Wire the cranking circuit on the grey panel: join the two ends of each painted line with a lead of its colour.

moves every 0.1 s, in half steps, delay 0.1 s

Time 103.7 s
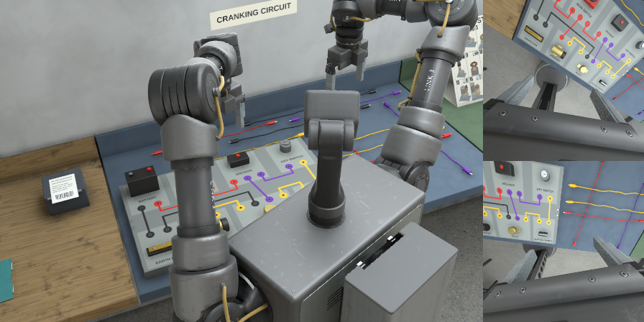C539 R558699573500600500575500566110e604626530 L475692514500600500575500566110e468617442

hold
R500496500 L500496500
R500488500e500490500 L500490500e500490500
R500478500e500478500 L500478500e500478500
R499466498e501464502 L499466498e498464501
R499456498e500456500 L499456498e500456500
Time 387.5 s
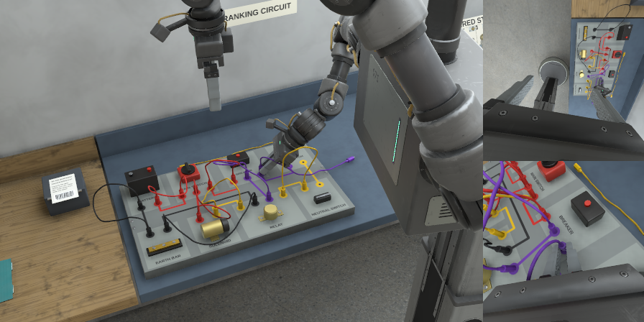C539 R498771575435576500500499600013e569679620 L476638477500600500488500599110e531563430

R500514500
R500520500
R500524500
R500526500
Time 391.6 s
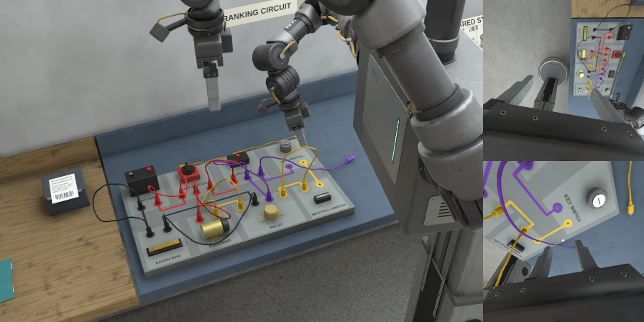C539 R534751585534594496497505600049e547659624 L475638477500600500488500599110e531563430

R602512541500456490500
R614522545506452505500
R617528538509460513500
R595528529506476513500
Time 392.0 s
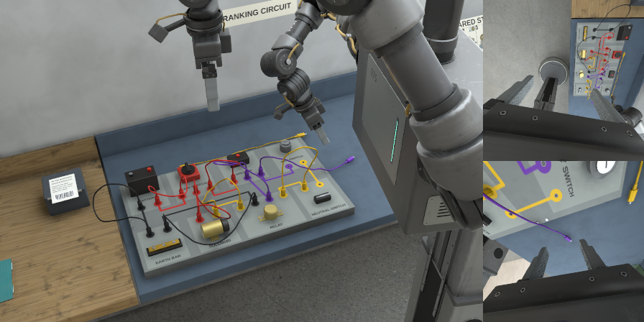C539 R553755593539592508471504595060e549650626 L475638477500600500488500599110e531563430

R571524519506488508500
R542518512502496503500
R521510502
R508504502
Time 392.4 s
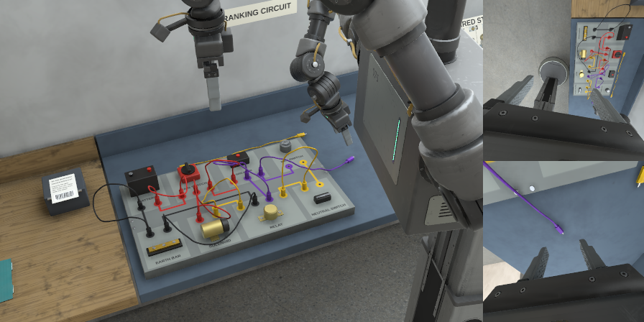C539 R565759596534593514463500593060e551647626 L476638477500600500488500599110e531563430

hold
hold
R502500499
hold
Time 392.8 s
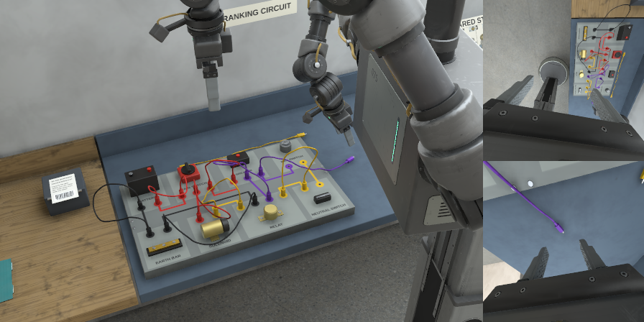C539 R566759596534593513463500593060e551647626 L476638477500600500488500599110e531563430

R500502500502500499471
R504516499505502489500
R509534499508504477500
R512548496510506466500
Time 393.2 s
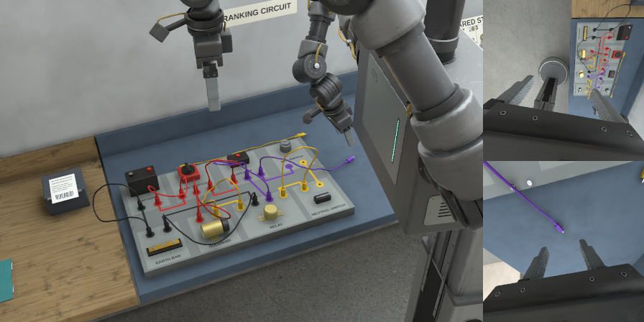C539 R567761596538591515464500593045e551655626 L475638477500600500488500599110e531563430

R512552499513506462500
R513550498513506462500e468618457
R513548498514504464500e439590454
R512544499513504466500e423570451
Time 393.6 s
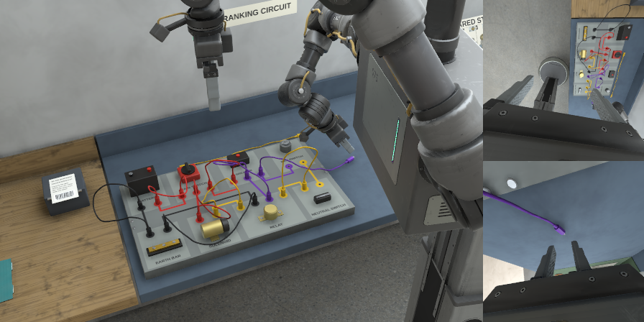C539 R569770596557580518467501595031e550673621 L476638477500600500488500599110e531563430

R510544500513504469500e426562449
R508538502508504477500e446550457
R507530503e469532473
R507518503502500496500e489514488
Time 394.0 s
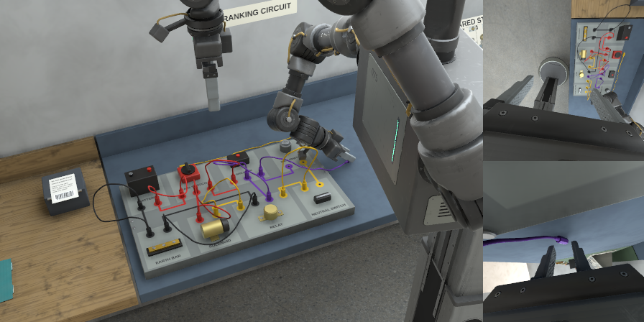C539 R571778596572566522470500595031e537685612 L475638477500600500488500599110e531563430

hold
hold
R500500500500500500469
hold
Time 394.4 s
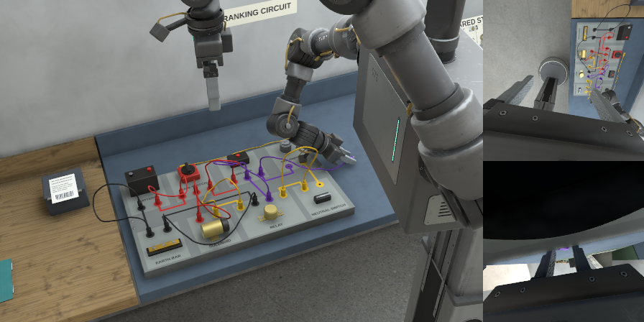C539 R572780596573564523470500595031e535687610 L476638477500600500488500599110e531563430

hold
hold
hold
hold
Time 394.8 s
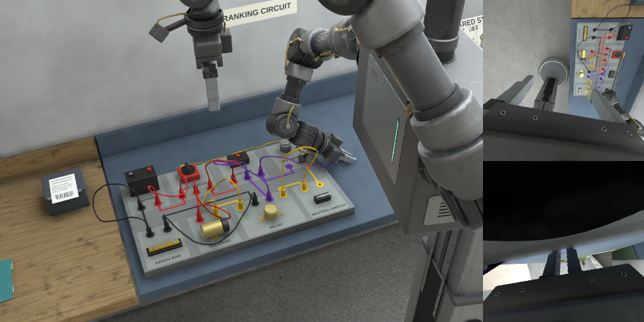C539 R572781596573564523470500596013e535687610 L475638477500600500488500599110e531563430

hold
R500496500
R500478500e495480511
R500454500501498504500e493456522
R501418504499498516500e506414544
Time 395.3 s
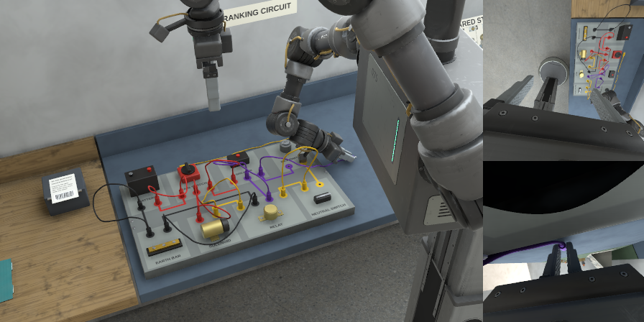C539 R571777596572565523470500595013e534683612 L475638477500600500488500599110e531563430

R501388509499500527500
R497370517500506539500
R489368520506510547500
R465380517508514553500
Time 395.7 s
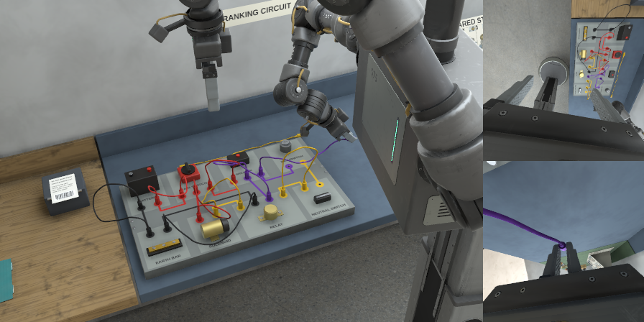C539 R571754599556580522473492596013e544657624 L475638477500600500488500599110e531563430

R439398506507516559500
R412430493503516561500
R400458482502516562500
R406482477498512557500
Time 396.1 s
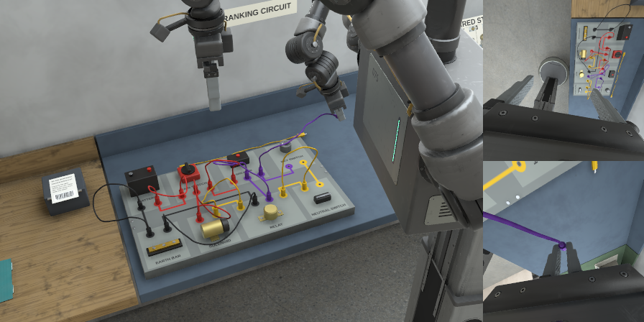C539 R559740599528593521486482597013e555638627 L476638477500600500488500599110e531563430

R425494479496508547500e525450497
R443500484495504538500e511452495
R452502487496504532500e504458495
R455504485494502531500
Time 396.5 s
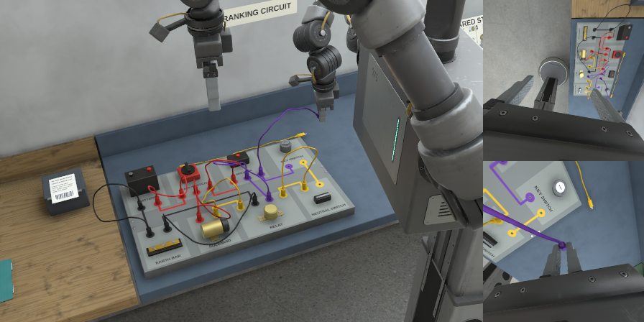C539 R545739595501598518497482598013e560628627 L476638477500600500488500599110e531563430

R454504483494502531500
R451506483493500532500
R451508483491500533500
R450512481490500534500
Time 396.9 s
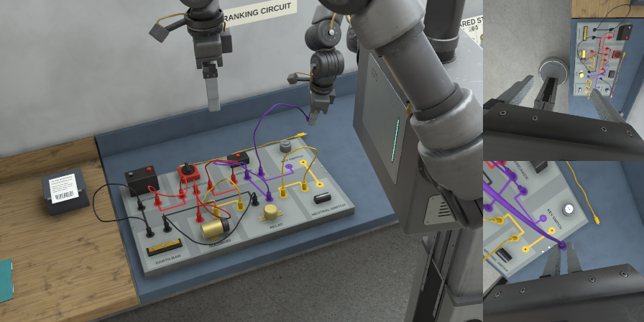C539 R537739592482597515502486599013e564624626 L475638477500600500488500599110e531563430

R449514479490500534500
R448520478490498534500
R449526475492496535500
R456540475492494535500
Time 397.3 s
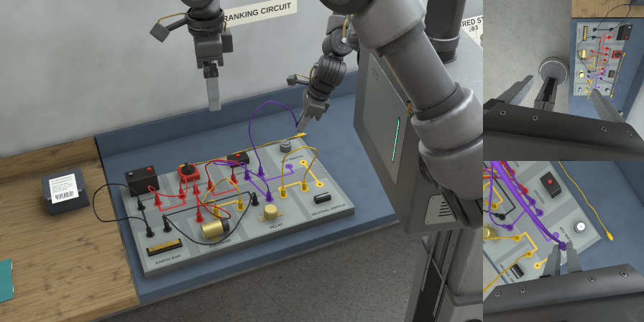C539 R526743587458591507504494600013e566633627 L476638477500600500488500599110e531563430

R464552476494492533500
R476574483494490533500e408642483
R485592486496492532500e430656473
R496594488495494525500e465638471
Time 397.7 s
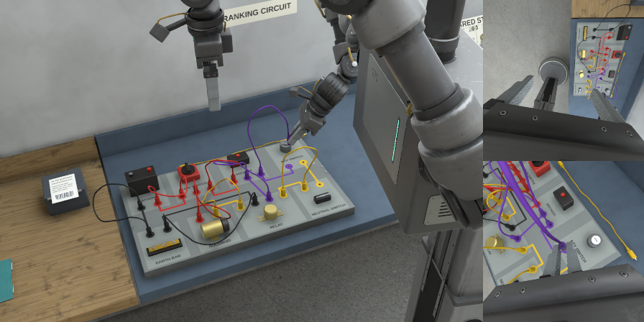C539 R520756584440580501500499600013e551657625 L475638477500600500488500599110e531563430

R502574492e493592476
R502548496e503548486
R503526498e505520494
hold
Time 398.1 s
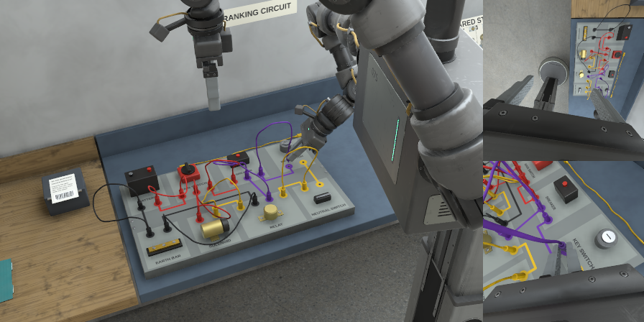C539 R520766583435576499499500600013e550668622 L476638477500600500488500599110e531563430

hold
hold
hold
hold
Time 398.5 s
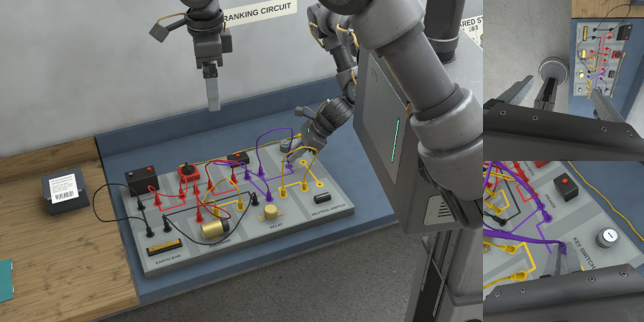C539 R520767583435576499499500600013e551669622 L475638477500600500488500599110e531563430

hold
hold
hold
R499508503
R499516503
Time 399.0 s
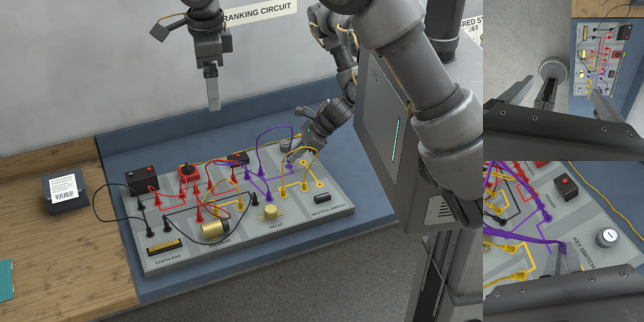C539 R520767583435576499499500600013e551669622 L476638477500600500488500599110e531563430

R501520502
R502518499
R502516499
R500514500
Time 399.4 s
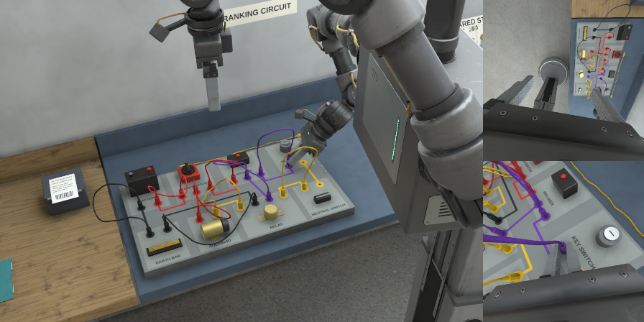C539 R521770583435576499499500600013e550671621 L475638477500600500488500599110e531563430

hold
hold
hold
hold
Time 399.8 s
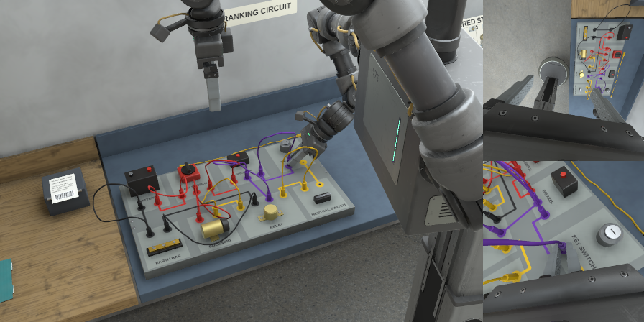C539 R521771583435576499499500600013e550672621 L476638477500600500488500599110e531563430

R500514500
R500518500
R500522500
R500524500
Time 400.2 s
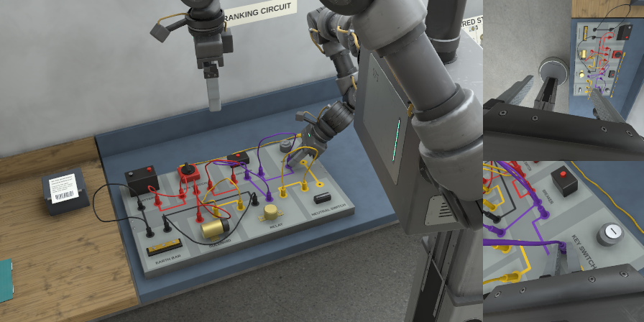C539 R521771583434575499499500600013e550673620 L476638476500600500488500599110e531563430

hold
R500518500499500496500
hold
hold
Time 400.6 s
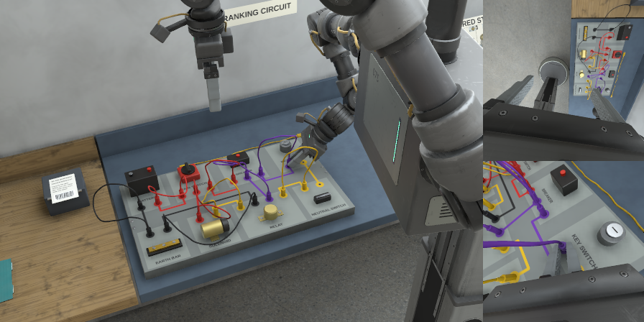C539 R521772583434575500499500600013e550674620 L476638476500600500488500599110e531563430

R500512500
R500506500
R500502500
R500500500
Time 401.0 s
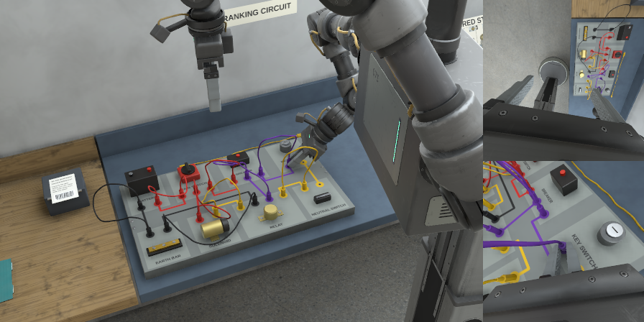C539 R521772583435576500499500600013e550674621 L476638477500600500488500599110e531563430

R500498500
hold
hold
hold
